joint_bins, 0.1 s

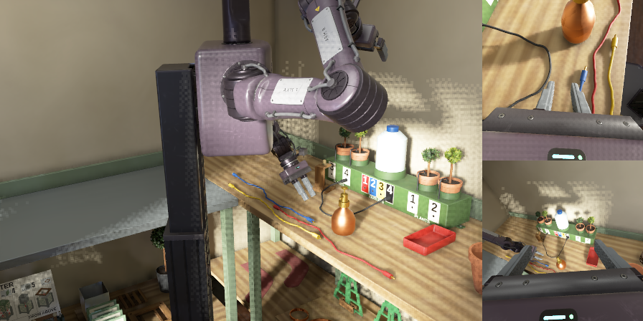R joints 96 59 -40 139 -68 15 -44, 363 -24 622, 43 75 -50, 83 -55 -10, 110. L joints 57 95 -125 110 6 8 -141, 293 363 75, 45 -41 -79, -76 -64 -11, 28. Torso joints 826. Base. Camera 49 -1255 758, 0 95 -32, 100 -1 -4

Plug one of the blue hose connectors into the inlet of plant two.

128 128 128 128 128 128 128 255 127 123 130 126 120 133 123 66 128 128 128 128
